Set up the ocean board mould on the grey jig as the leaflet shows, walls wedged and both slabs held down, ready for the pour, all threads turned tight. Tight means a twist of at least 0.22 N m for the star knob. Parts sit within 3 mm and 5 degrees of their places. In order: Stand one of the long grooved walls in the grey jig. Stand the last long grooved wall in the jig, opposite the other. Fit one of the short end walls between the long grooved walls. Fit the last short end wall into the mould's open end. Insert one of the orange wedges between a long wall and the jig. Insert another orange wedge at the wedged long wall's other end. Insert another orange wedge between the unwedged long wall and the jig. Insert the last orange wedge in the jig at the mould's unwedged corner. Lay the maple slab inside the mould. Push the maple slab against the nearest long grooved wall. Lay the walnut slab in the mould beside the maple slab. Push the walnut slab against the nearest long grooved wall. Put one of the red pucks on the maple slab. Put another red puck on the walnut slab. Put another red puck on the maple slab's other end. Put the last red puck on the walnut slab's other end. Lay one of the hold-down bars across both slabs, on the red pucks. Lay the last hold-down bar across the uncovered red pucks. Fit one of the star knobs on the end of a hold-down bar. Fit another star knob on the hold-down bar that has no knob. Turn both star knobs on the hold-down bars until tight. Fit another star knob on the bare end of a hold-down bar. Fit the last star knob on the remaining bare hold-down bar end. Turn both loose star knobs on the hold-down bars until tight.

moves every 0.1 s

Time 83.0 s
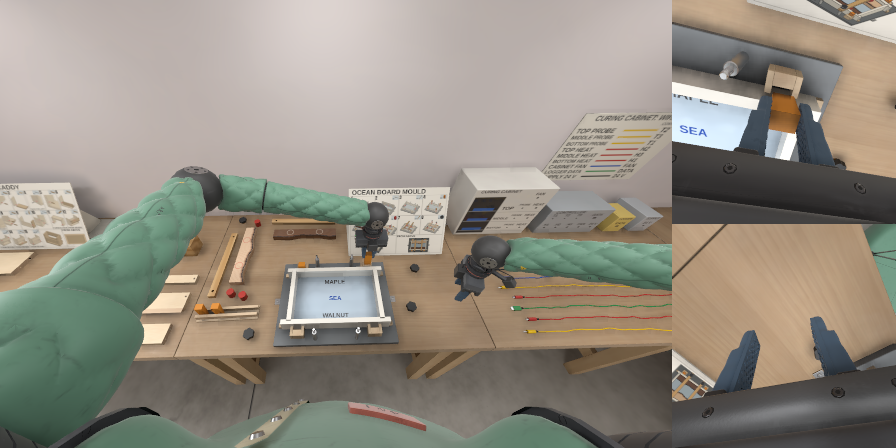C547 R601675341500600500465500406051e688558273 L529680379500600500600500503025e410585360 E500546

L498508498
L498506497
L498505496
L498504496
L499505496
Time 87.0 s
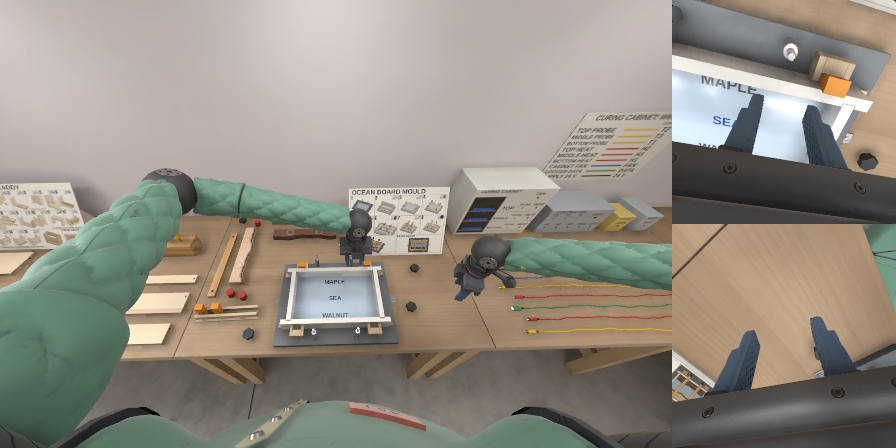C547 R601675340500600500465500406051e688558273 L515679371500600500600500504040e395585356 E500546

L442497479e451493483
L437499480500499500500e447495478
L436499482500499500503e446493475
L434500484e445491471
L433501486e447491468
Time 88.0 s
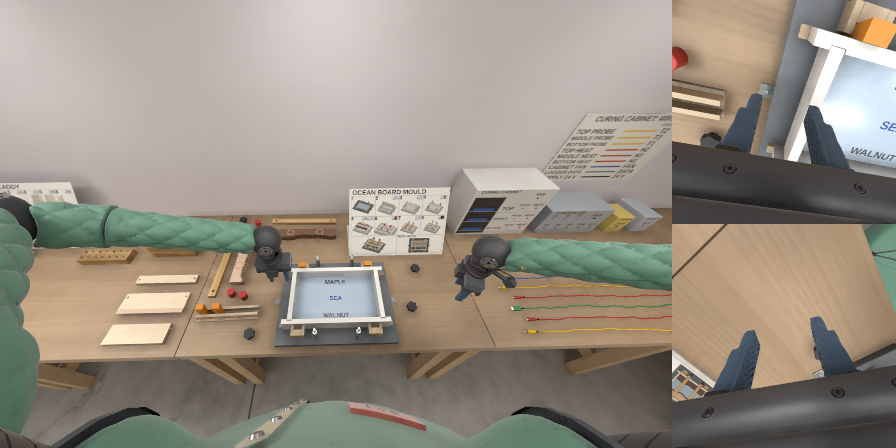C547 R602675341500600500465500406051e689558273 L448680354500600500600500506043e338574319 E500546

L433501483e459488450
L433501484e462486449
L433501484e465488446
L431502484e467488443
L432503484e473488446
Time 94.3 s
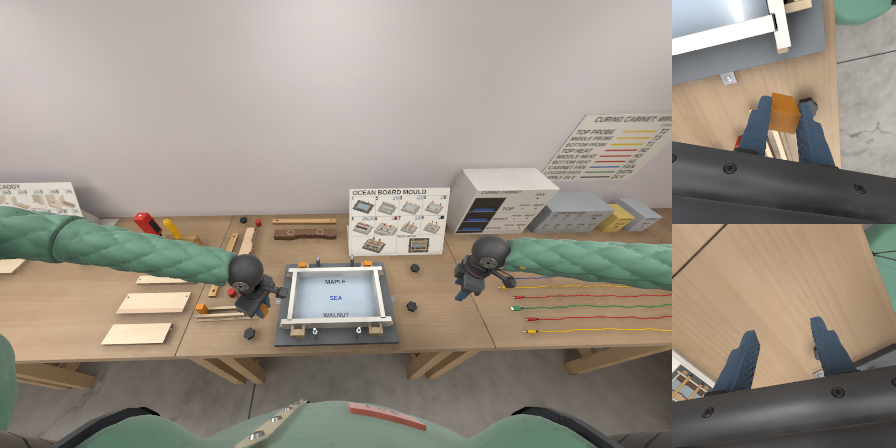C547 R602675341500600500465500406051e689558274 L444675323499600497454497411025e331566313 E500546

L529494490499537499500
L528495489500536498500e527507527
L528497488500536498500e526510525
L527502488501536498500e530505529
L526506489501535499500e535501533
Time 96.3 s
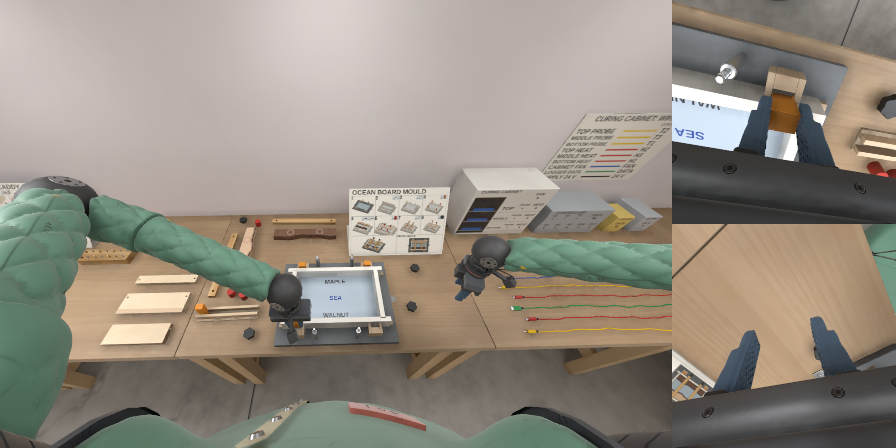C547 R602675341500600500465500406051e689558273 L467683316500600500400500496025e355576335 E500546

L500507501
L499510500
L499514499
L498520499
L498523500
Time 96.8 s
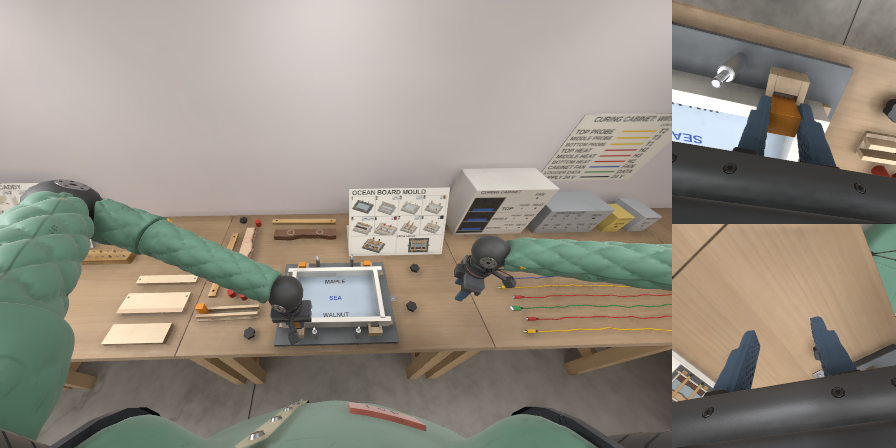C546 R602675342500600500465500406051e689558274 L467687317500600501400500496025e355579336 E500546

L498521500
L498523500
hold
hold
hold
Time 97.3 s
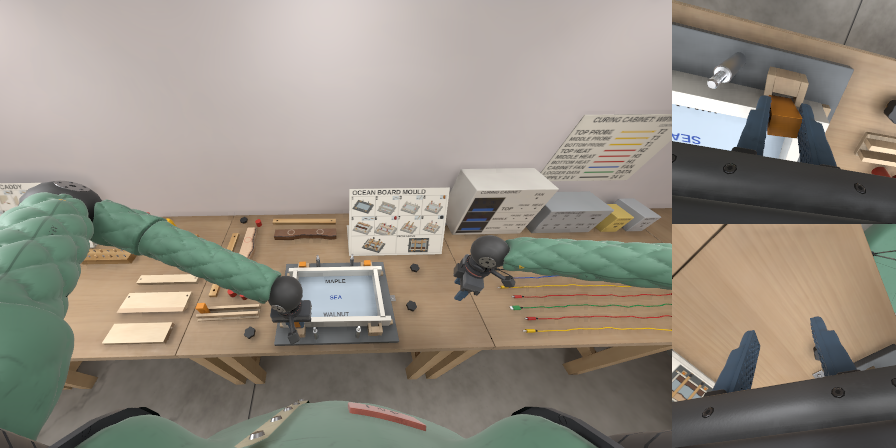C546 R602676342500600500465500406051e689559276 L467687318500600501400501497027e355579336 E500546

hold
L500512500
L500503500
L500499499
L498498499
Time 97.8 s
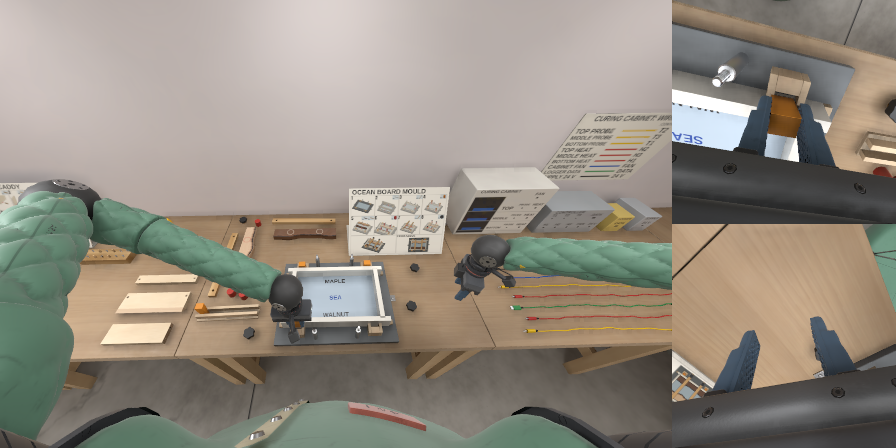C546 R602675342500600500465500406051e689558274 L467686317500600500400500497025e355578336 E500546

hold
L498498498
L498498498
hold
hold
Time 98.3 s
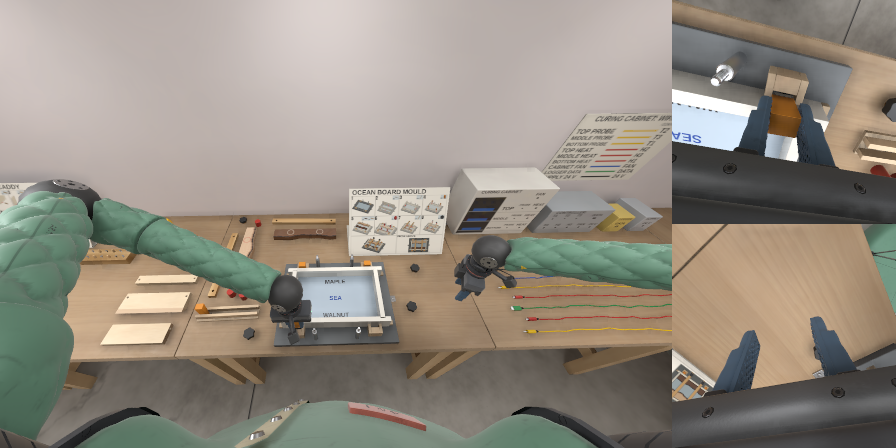C547 R602675341500600500465500406051e689558273 L467686316500600500400500496025e355578335 E500546

hold
hold
L498500499
L498500499
hold
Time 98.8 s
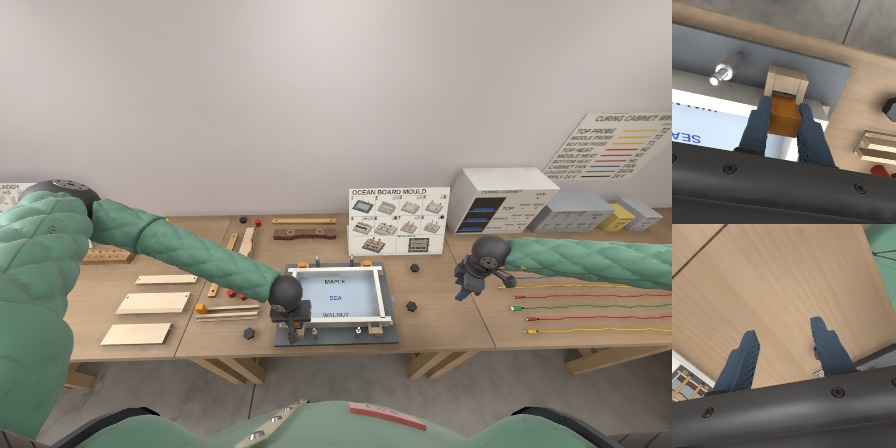C547 R602675341500600500465500406051e689558273 L467686316500600500400500496025e355578335 E500546

hold
L499504499
L499507499
L499505499
hold
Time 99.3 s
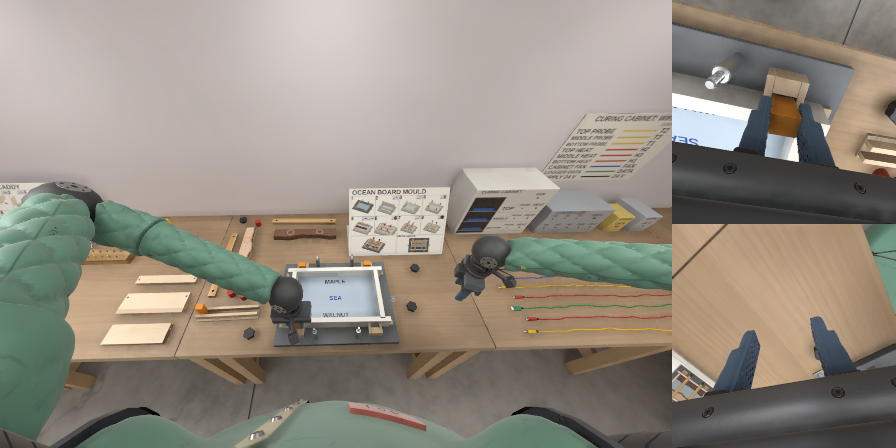C547 R602675341500600500465500406051e689558273 L467688316500600500400500496025e355579335 E500546

hold
L499505498501500500500
L499510498502500500500
L499512499
L499511499
L499509499
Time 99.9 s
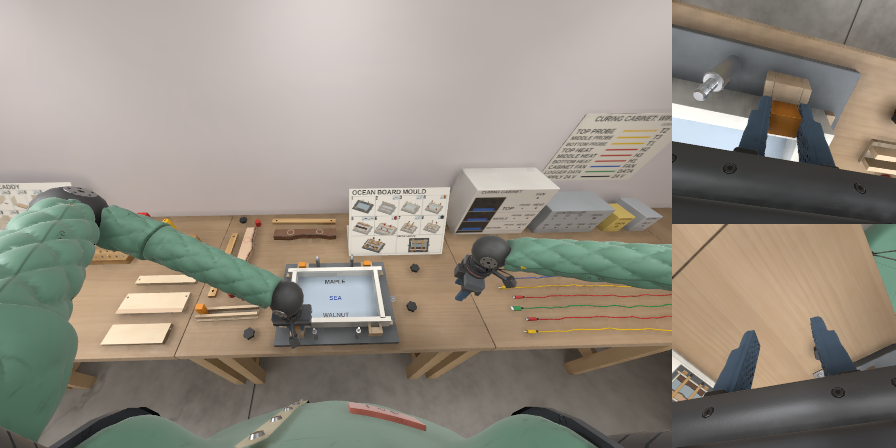C547 R602675341500600500465500406051e689558273 L467693316500600502400500497025e356583335 E500546

L499506499
L499505499
hold
hold
L499503498501500500500
L499503498501500500515
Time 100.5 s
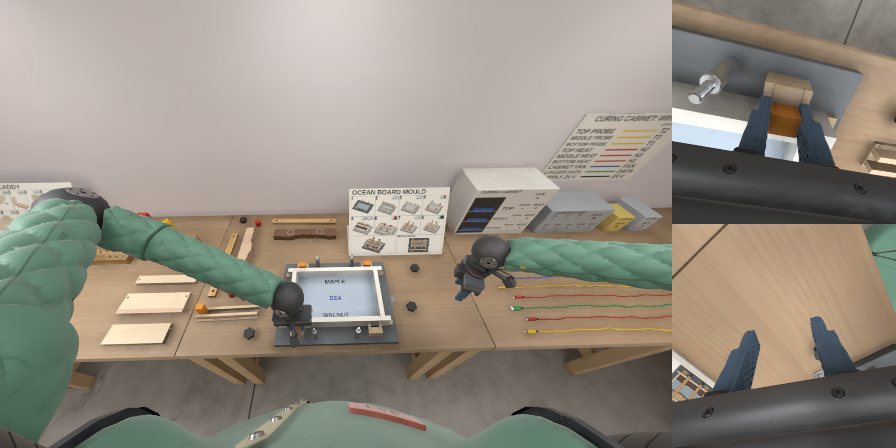C547 R601675341500600500465500406051e689558274 L467694317499600501400499497025e356583335 E500546

hold
hold
hold
hold
hold
hold
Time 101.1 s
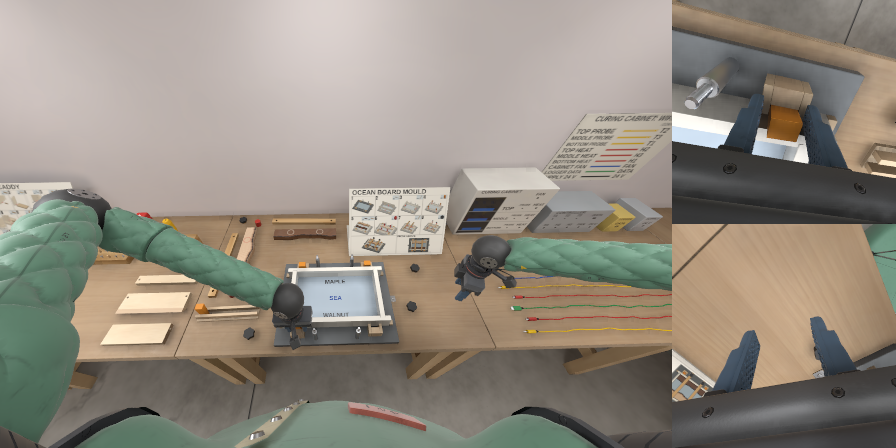C547 R602675341500600500465500406051e689558273 L467695316499600502400499497040e356584335 E500546

L499490499
L499481499
L498476500
L496477500
L491479500e492481498
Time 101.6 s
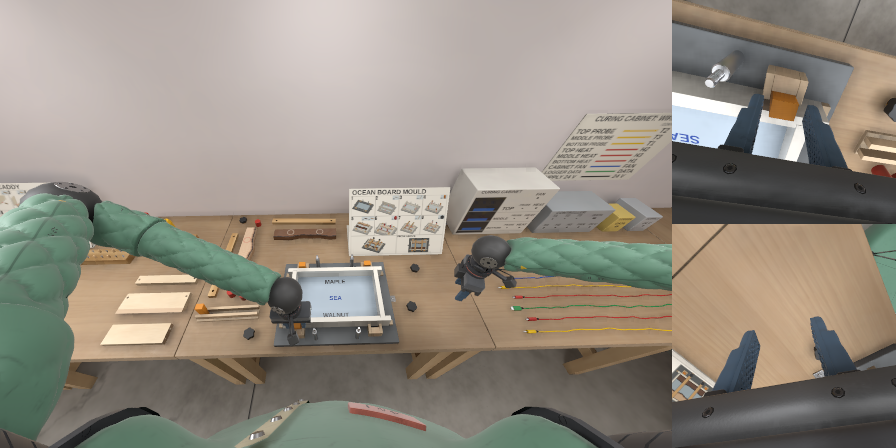C547 R602675341500600500465500406051e689558273 L467687316499600502400500497040e354579334 E500546

L485480501
L474484503
L462488505499499499500e461483467
L453492505e455486456
L446495506500499500503
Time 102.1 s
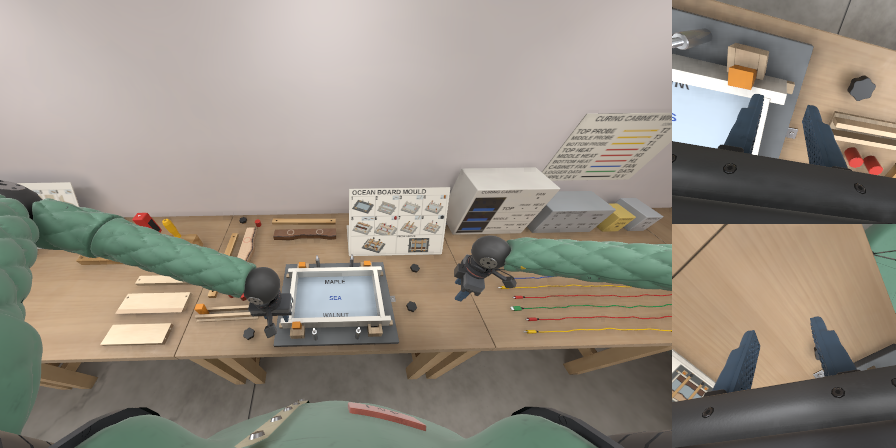C547 R601675341500600500465500406051e689558273 L454679318500600501400500496040e337569320 E500546

L442499507
L440501507
L437502507
L435502507e468485441
L435503508499499500500e469492436
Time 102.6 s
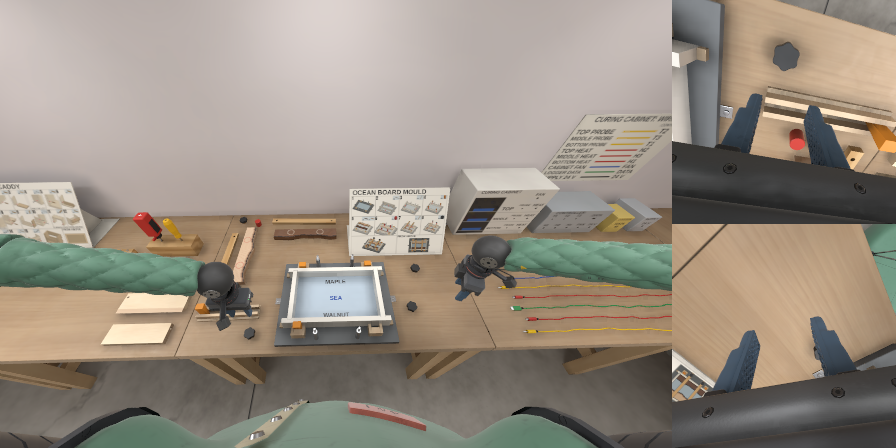C547 R602675341500600500465500406051e690558274 L420680323500600501400500496043e317561289 E500546

L434504508e473505430
L435505507e479510433
L436504506
L442504506
L455502506
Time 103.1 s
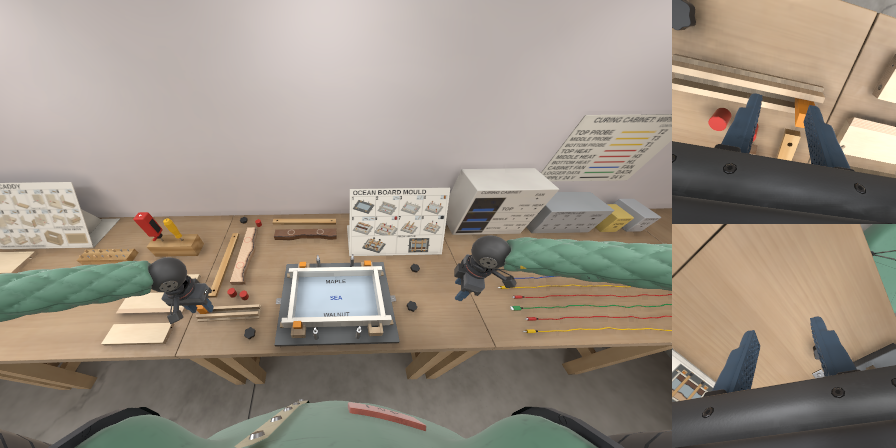C546 R602675342500600500465500406051e690558275 L387682327501600500400501495043e307561256 E500546

L474501504500499501500
L491500501
hold
hold
hold
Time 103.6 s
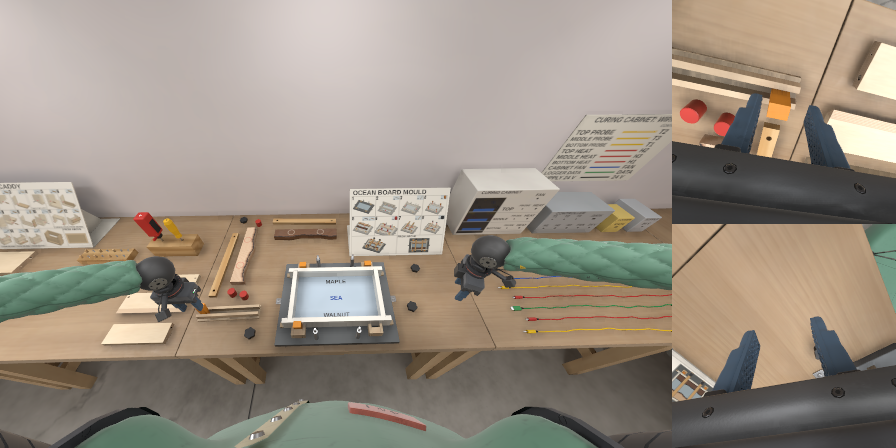C547 R602675342500600500465500406051e690558274 L380683328500600500400500494043e306560251 E500546

hold
L501498499
L502498499
hold
hold
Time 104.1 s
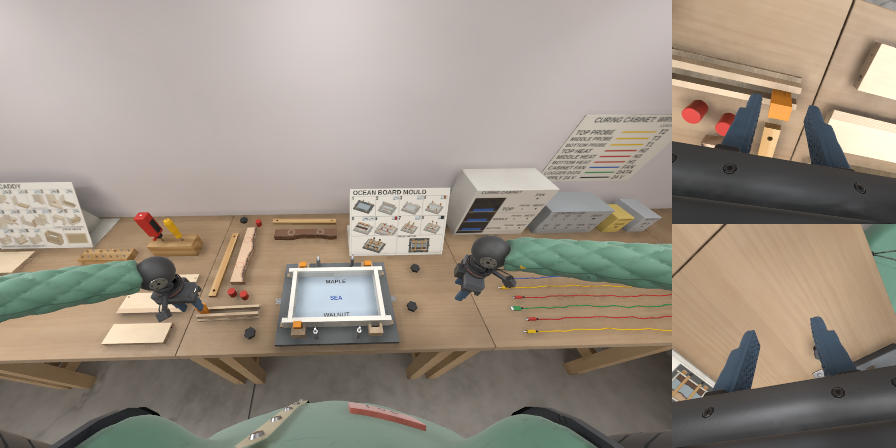C546 R602675342500600500465500406051e690558274 L381683328500600500400500494043e306560252 E500546

hold
L499505507
L499513514
L499519516
L499521511500501500500
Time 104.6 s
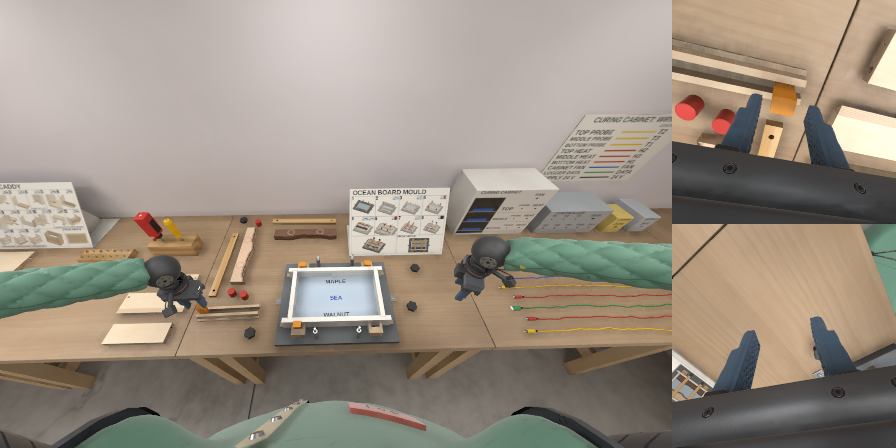C546 R602675342500600500465500406051e690558275 L380688333500600500400500494043e307562258 E500546

L499521505
L500518501
L501511498
hold
hold
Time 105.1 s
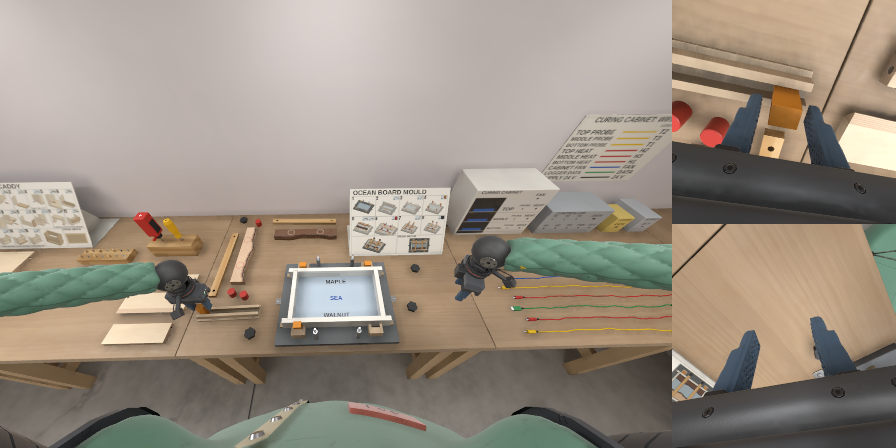C547 R602675341500600500465500406051e690558274 L380696334500600500400500495043e308565263 E500546

L500498499500500500460
L500499500500500500460
L500499500500500500460
L500499499500500500470
hold
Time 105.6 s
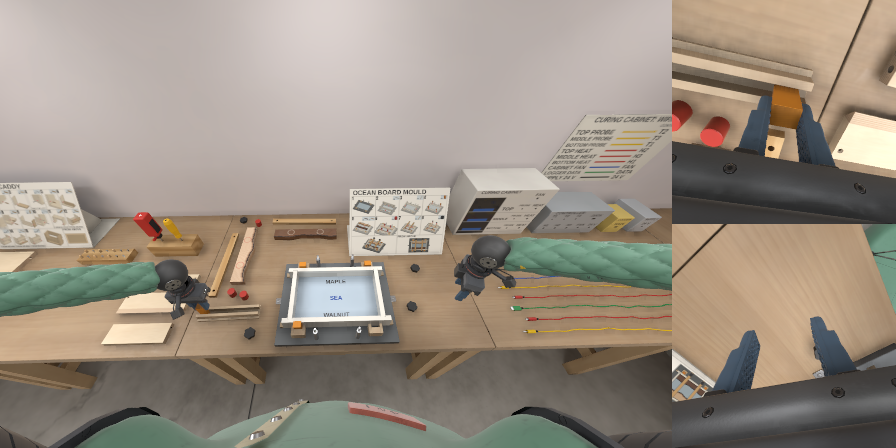C547 R602675342500600500465500406051e690558274 L380696334500600500400500495025e308565263 E500546

hold
hold
hold
L500489499
L500481499
L502480499501499500500
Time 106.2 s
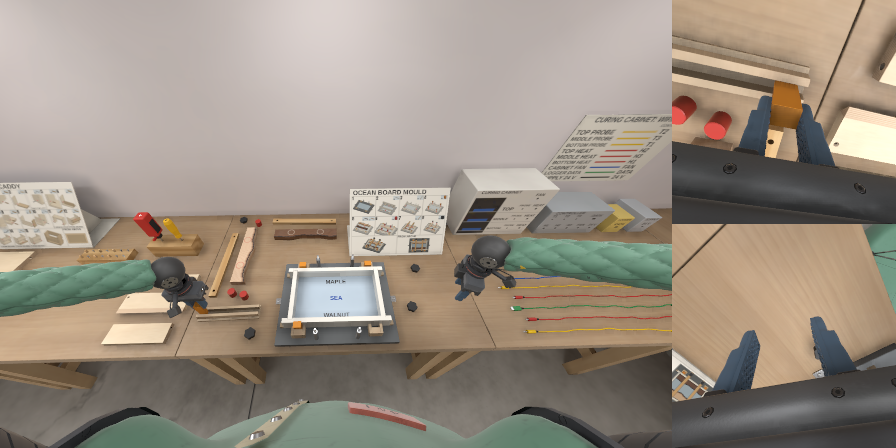C547 R602675341500600500465500406051e690558274 L380691334500600500400500495025e308564261 E500546

L505484499501497500500
L510487498500494500500
L517488498500491500500e503499513
L528488497500485500500e505500521
L537488496500478500500
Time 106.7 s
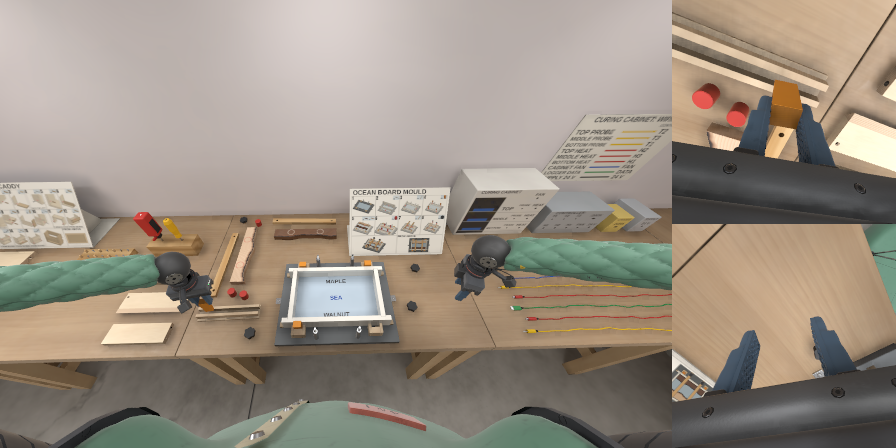C546 R602675342500600500465500406051e690558274 L389684334500600501403500476025e308562263 E500546

L546488495500474500500
L553488494500470500500
L556488494501468499500
L558489494501466499500e518513546
L562489494501464499500
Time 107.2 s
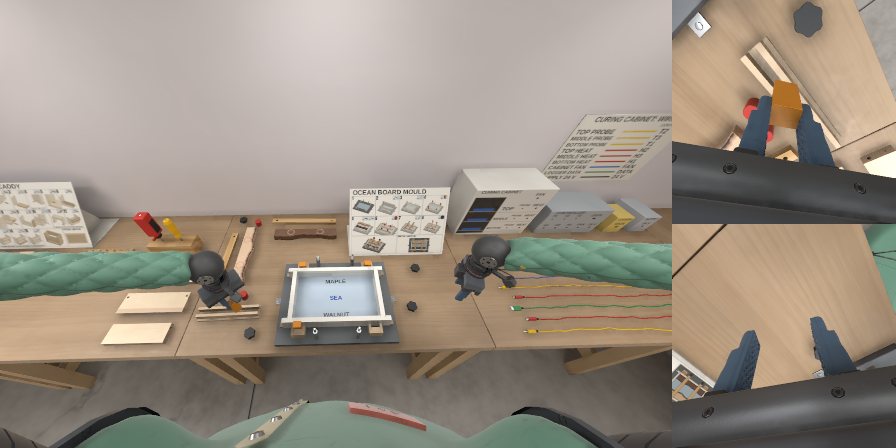C547 R602675342500600500465500406051e690558274 L418679331500600502432501427025e313568280 E500546

L564489494500463499500
L562490494500464499500
L563490495500463499500e537526554
L565491494500462499500e541529554
L563491494501463499500e543531549
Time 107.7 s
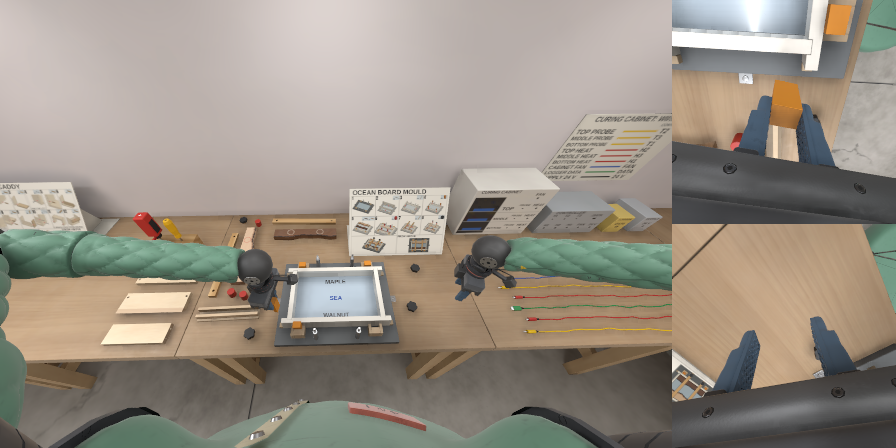C547 R602675341500600500465500406051e689558274 L448675329500600502486502401025e330581307 E500546

L564493494501462498500e548534546
L563494494500463498500
L564495493500462498500
L561495493500463499500
L563495492500462499500e561540530
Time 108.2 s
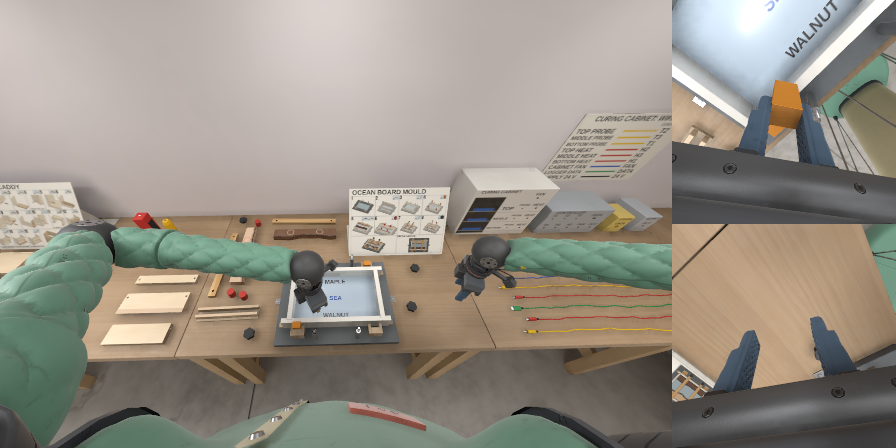C547 R602675341500600500465500406051e689558273 L485672326500600502558502418025e357601328 E500546

L563495492500463499500e564538526
L562496490500463499500e564539519
L564498488500462499500e567543513
L562504486500462499500e566545505
L558511484500464499500e563544498
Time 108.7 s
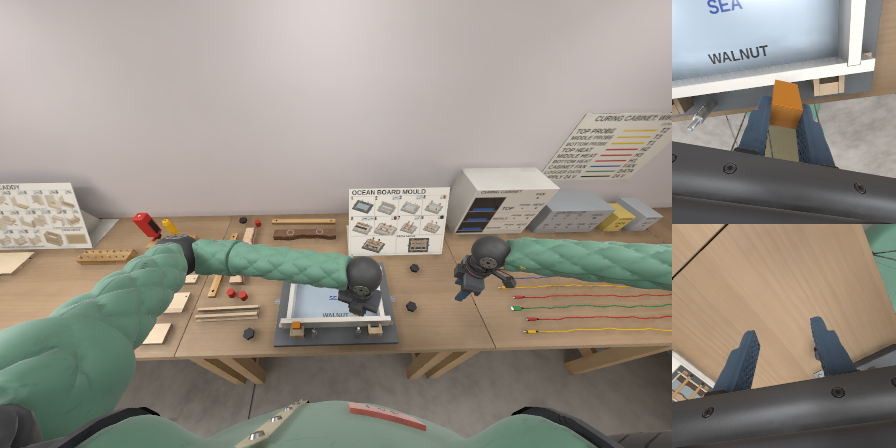C547 R601675341500600500465500406051e688558273 L518672321500600501596501472025e390623337 E500546

L549516484500468499500e553540491
L539519486499474499500e542534488
L520513491500485499500
L505504497
hold
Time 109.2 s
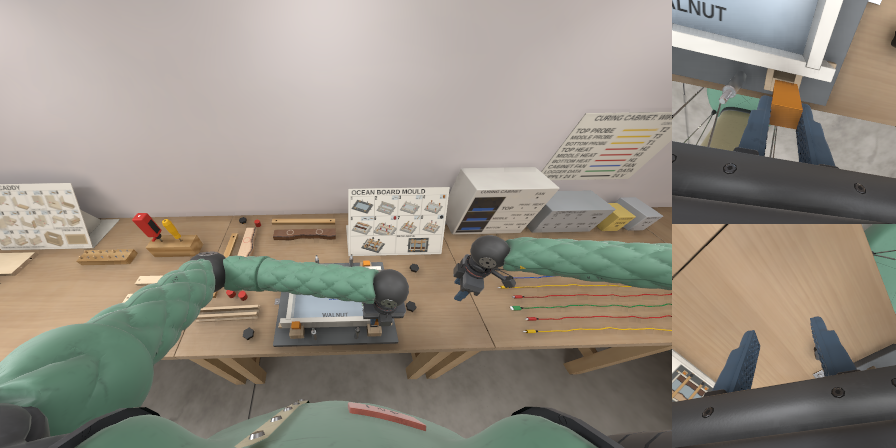C547 R600675341500600500465500406051e688558274 L531679317500600501600500503025e407637333 E500546

L498499499500500500500
L499499499
hold
L499503500499500500500
L498507500
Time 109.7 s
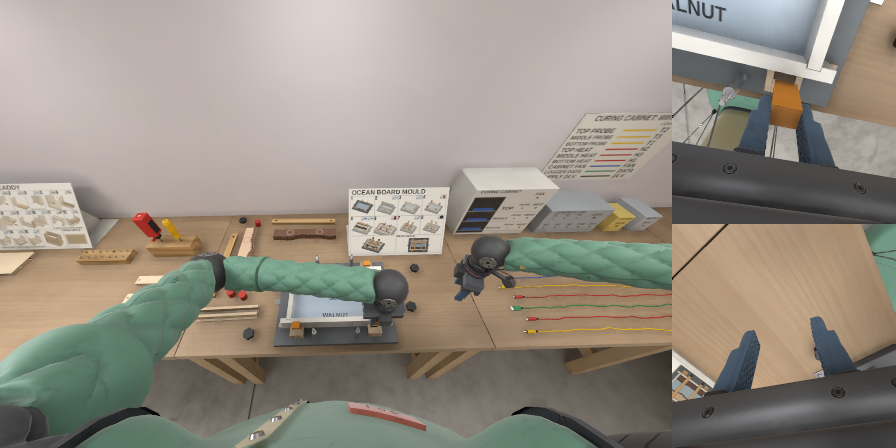C547 R601675341500600500465500406051e688558274 L531680317500600500600500503025e407637333 E500546

L498508500
L498506500
L499505501
L499506502
L499508502
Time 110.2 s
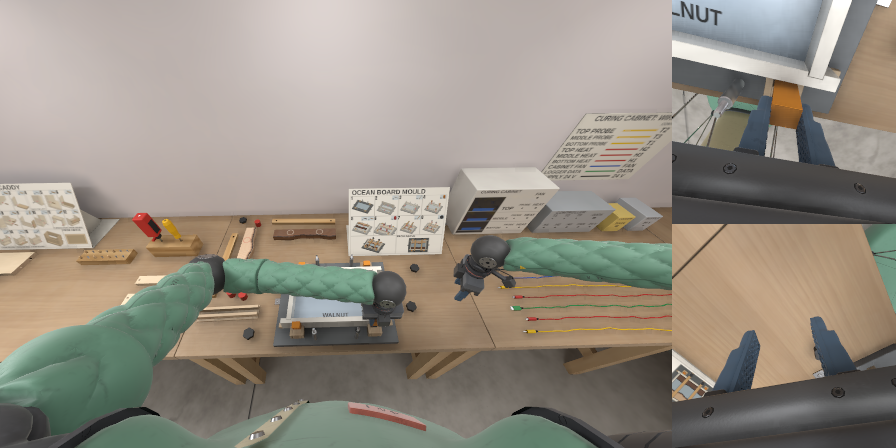C547 R601675341500600500465500406051e688558274 L531683318500600499600500503025e406638332 E500546

L499510501
L499506500
hold
hold
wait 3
L498499499
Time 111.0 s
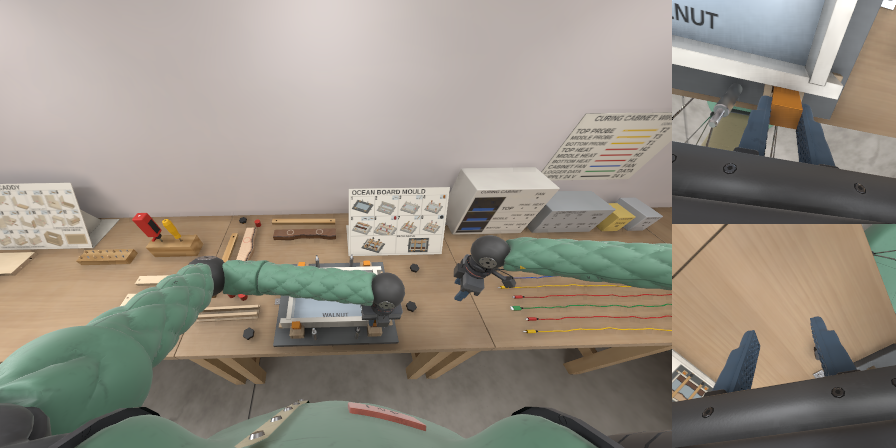C547 R601675341500600500465500406051e688558274 L531686318500600500600500503025e406639331 E500546

hold
L498499499
hold
hold
L499504499
L499509499
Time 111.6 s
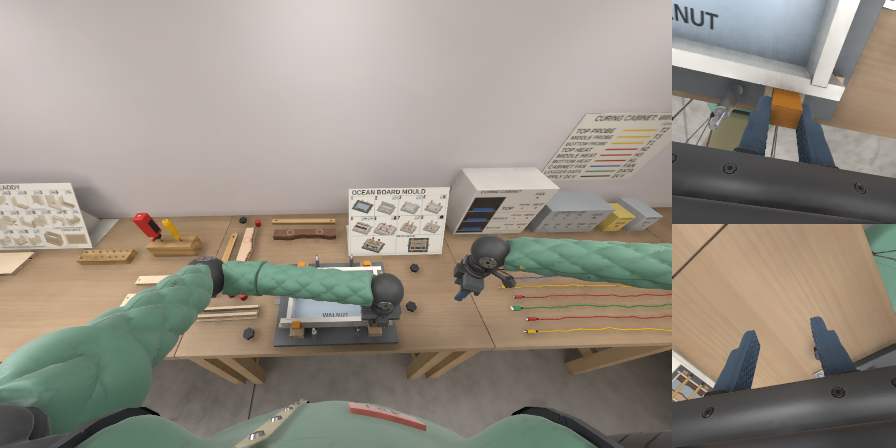C547 R601675341500600500465500406051e688558274 L531688318500600499600500503025e406639330 E500546

L499512499
L498511500
L499508500
L499504499
L499502499
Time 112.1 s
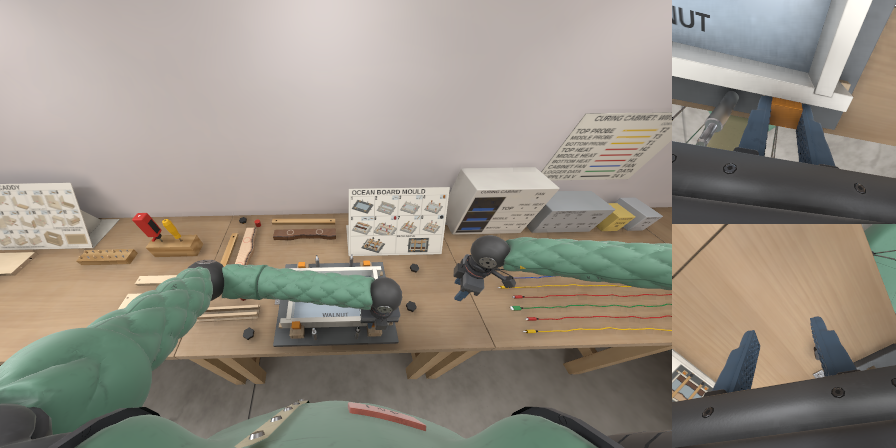C547 R601675341500600500465500406051e688558274 L531693319500600500600500503025e405641329 E500546

hold
hold
L499500499500500500515
hold
hold
hold
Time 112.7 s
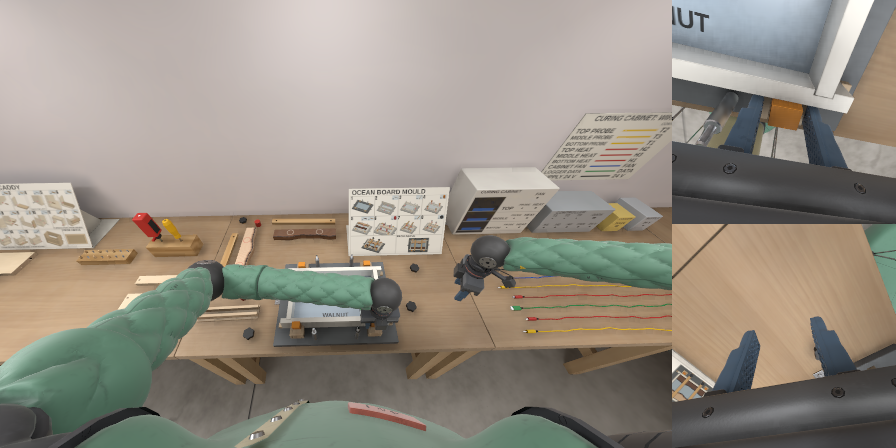C547 R601675341500600500465500406051e688558274 L531693319500600500600500503040e405641329 E500546

hold
hold
L499489498e503494506
L498480499
L497477500
L495480502
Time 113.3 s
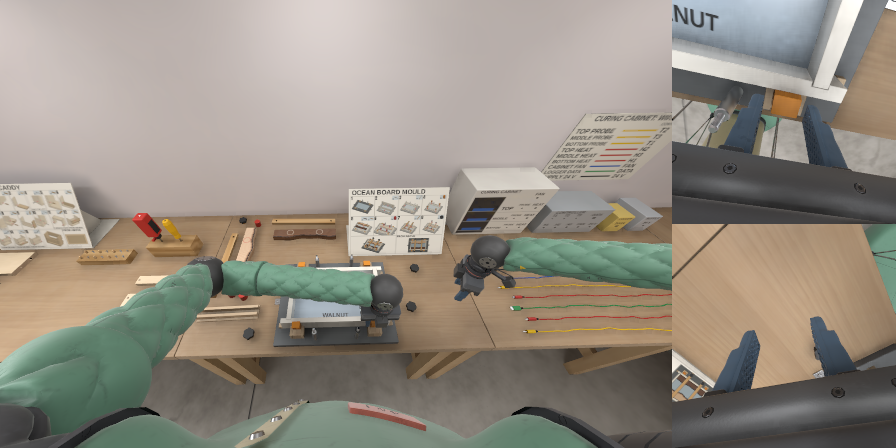C547 R601675341500600500465500406051e688558274 L530687319500600500600500503040e405639331 E500546

L489482505
L482486510
L471489516
L461492522500500500503e462482500
L452496526e454478497
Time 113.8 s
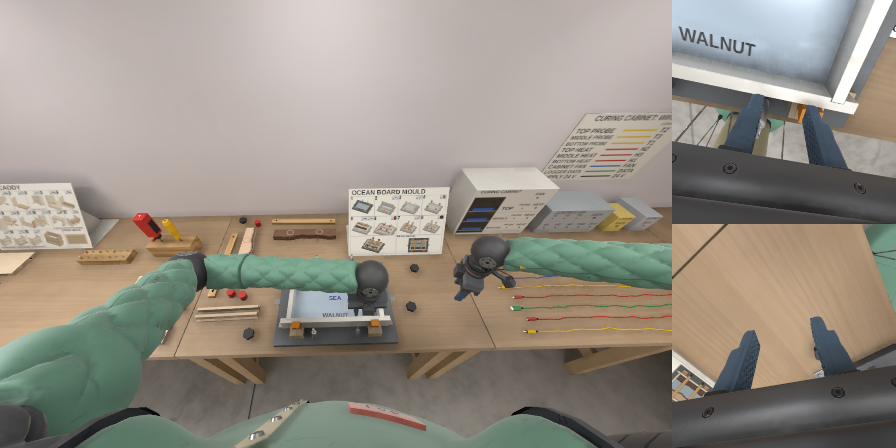C547 R601675341500600500465500406051e688558274 L519680326500600500600500503043e393633331 E500546

L448498529500500500506e451478493
L446500530e449478488
L445501530500500499506e450477486
L441501532e450475483
L439501533500499500507e452475481
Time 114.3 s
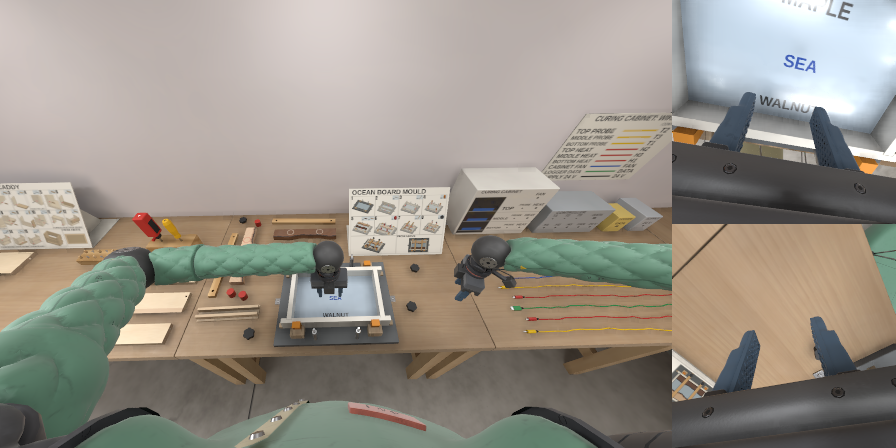C547 R601675341500600500465500406051e689558273 L490681342501600499600499503055e365620323 E500546

L440501532e457475480
L439502532500500500507e460476479
L438502533e463477479
L439502533501500500506e468478480
L439503533e472479480
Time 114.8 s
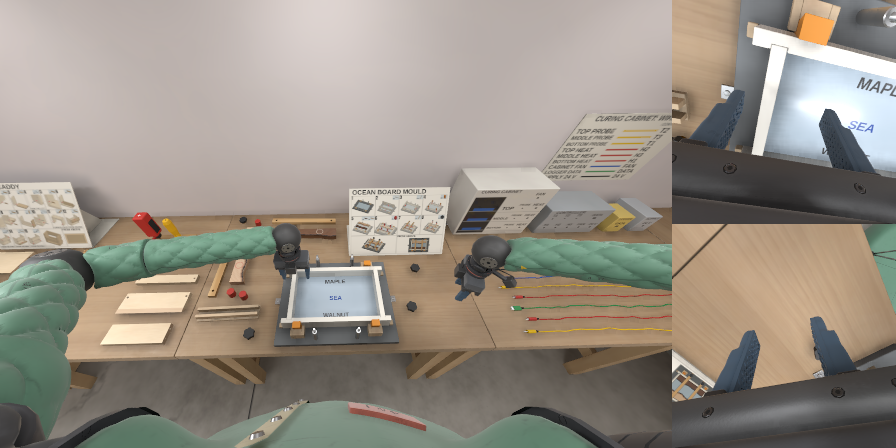C547 R602675341500600500465500406051e689558273 L459682359501600500600499503075e344607311 E500546

L440504533e476481482
L439506534500499500500e480484484
L439507534e483486486
L440509533e487489488
L441511533501500501503e490491491
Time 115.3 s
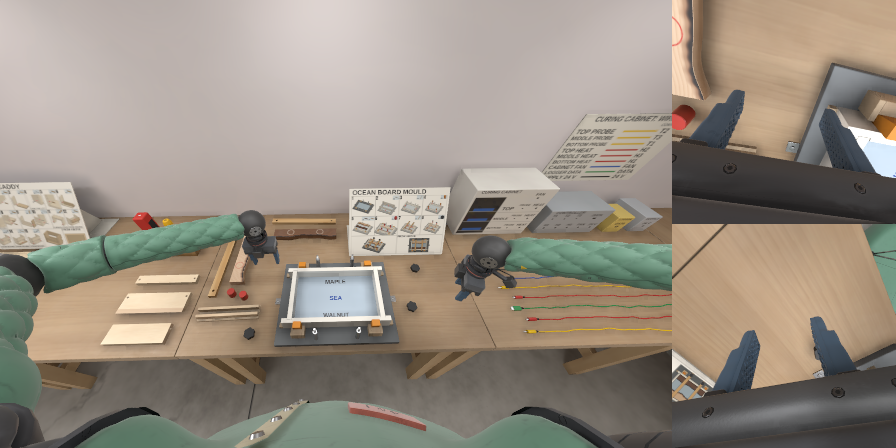C547 R602675341500600500465500406051e689558273 L428686377501600500600499504075e332598301 E500546

L442512532
L442512532
L448511528
L458509523
L476505513
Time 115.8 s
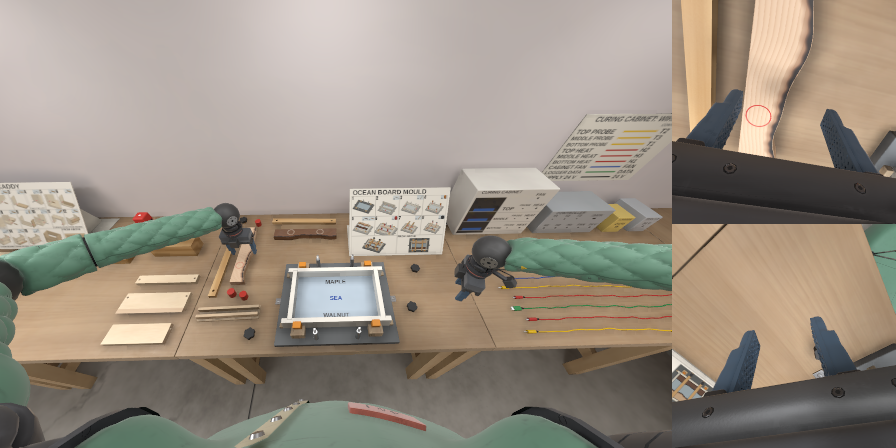C547 R602675341500600500465500406051e690558273 L400693393501600500600499504078e329595297 E500546

L491501504
hold
hold
hold
hold
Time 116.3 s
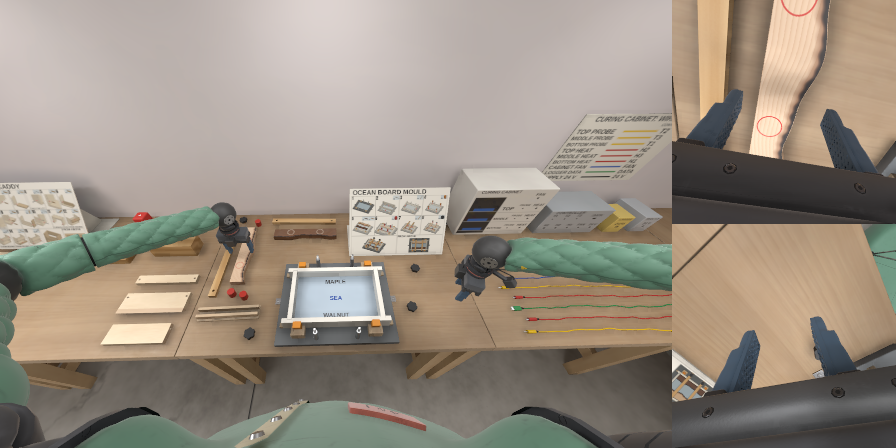C547 R602675341500600500465500406051e690558273 L398693394500600500600500504078e328595297 E500546

hold
L501499499
hold
hold
hold
L499504509
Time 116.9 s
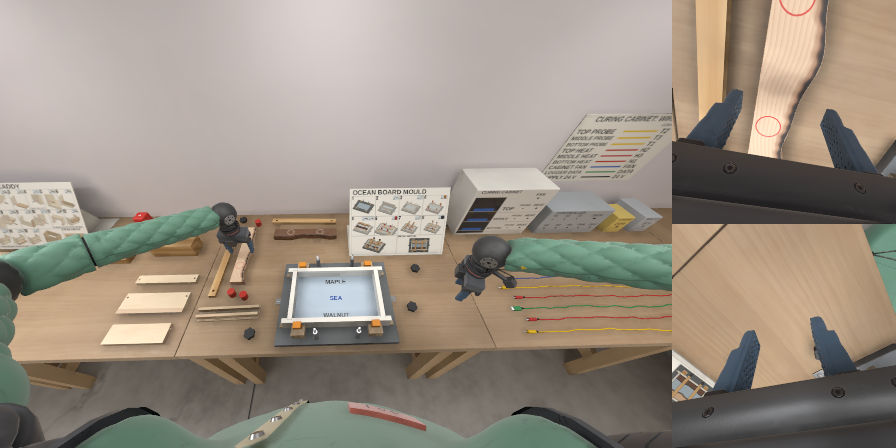C547 R602675341500600500465500406051e690558273 L398693394500600500600500504078e328595297 E500546

L499509520e516508520
L500515525e520511524
L499518521e519512520
L500521512
L499518504
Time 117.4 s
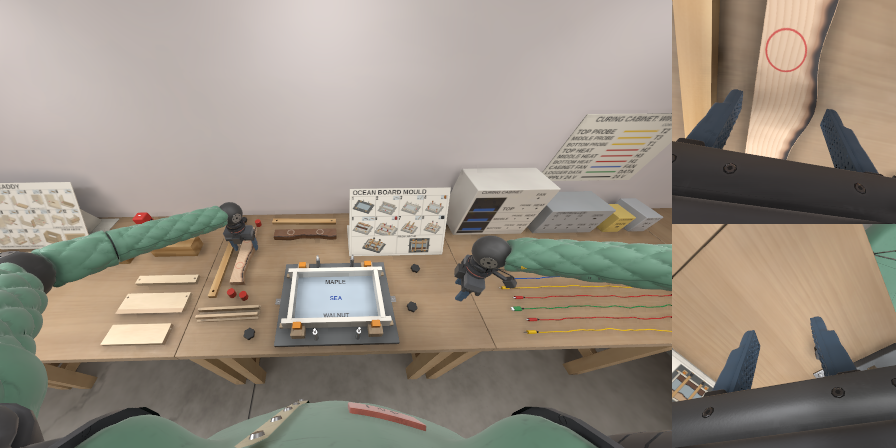C547 R602675341500600500465500406051e689558273 L398702404500600500600500504078e335600304 E500546

L499511498
hold
hold
L500499500500500500460
L500499500500500500460
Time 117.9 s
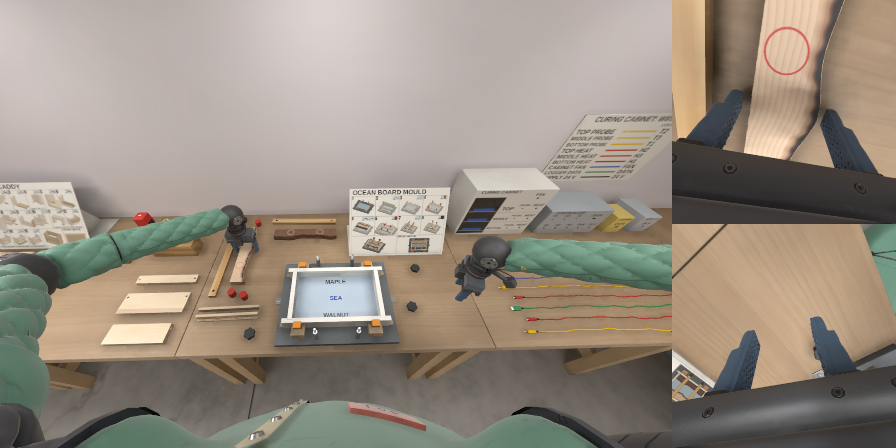C547 R602675341500600500465500406051e690558273 L398705404500600500600500504072e336601304 E500546

L500499500500500500460
L499499499500500500460
L499499499500500500490
L499499499500500500490
L499499499500500501490
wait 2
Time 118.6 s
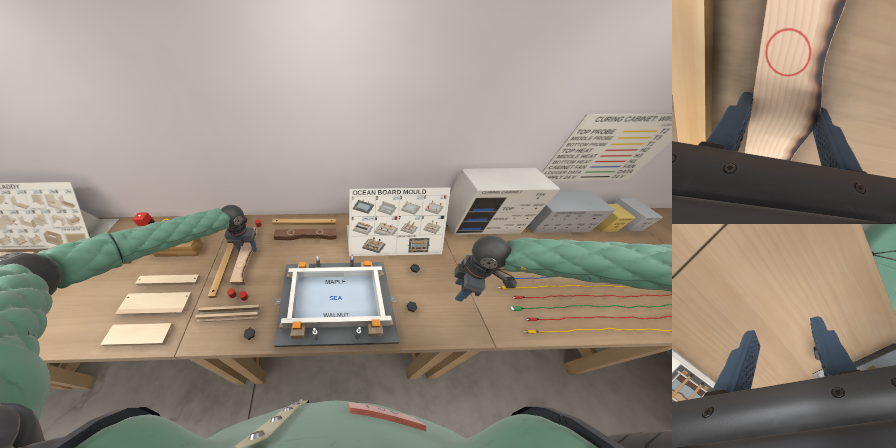C547 R602675341500600500465500406051e689558273 L398705404500600500600500504058e336601304 E500546

hold
hold
L503486497500501500500
L509473494500504500500
L525466488500512499500
L541467481500519499500e503492509
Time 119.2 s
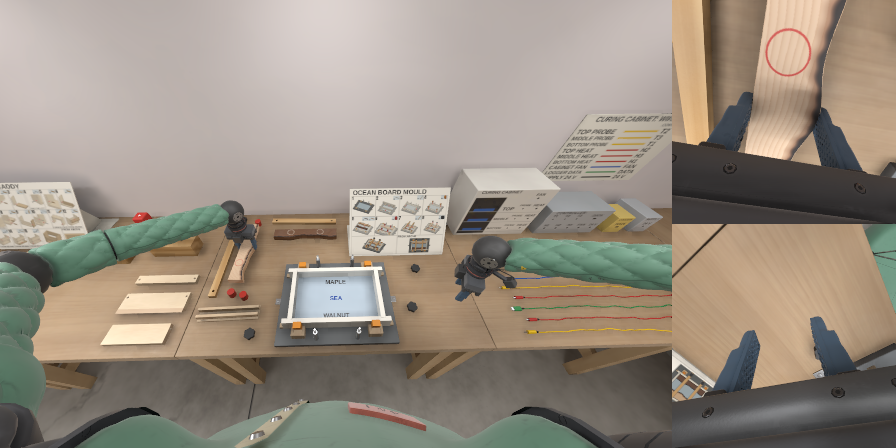C547 R602675341500600500465500406051e690558272 L403697402500600500600500496058e334598303 E500546

L553470476500524499500e507494514
L556473475501525499500e510498515
L557477473500525499500e513501517
L557476473501525499500e515501519
L557478472501525499500e517502520
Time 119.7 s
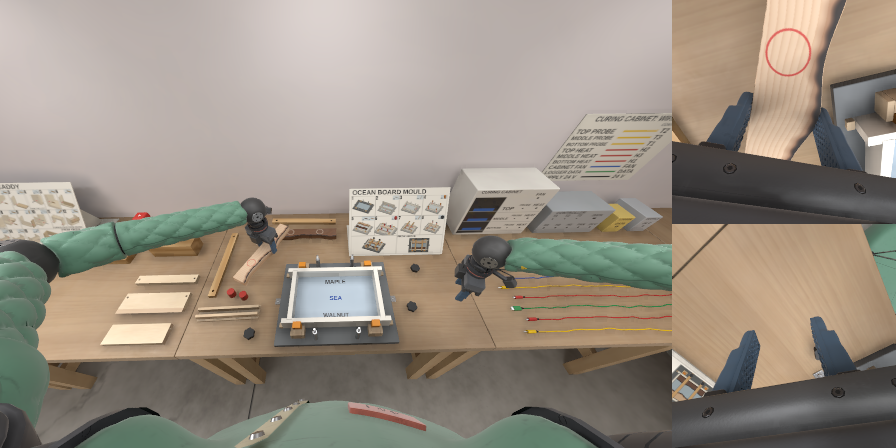C547 R602675341500600500465500406051e689558273 L431683390502600501588499453058e337596309 E500546

L557479471501525499500e520503522
L557479471501525499500e522503524
L557482470501526499500e526505526
L556486471501526500500e529505528
L557489471501526500500
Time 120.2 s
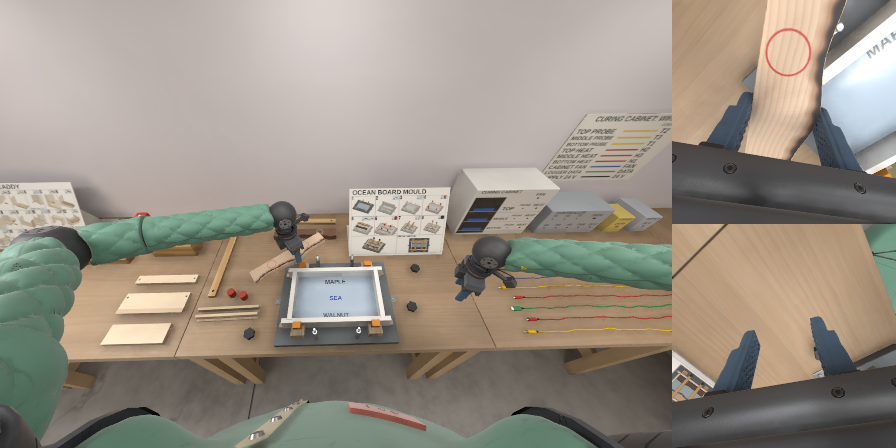C547 R602675341500600500465500406051e689558273 L462674375504600503557500418058e347597321 E500546

L558496472500525501500
L558503472500524502500
L558512473500524502500e551515532
L555519475499522502500e552515529
L547522479499518502500e548516523
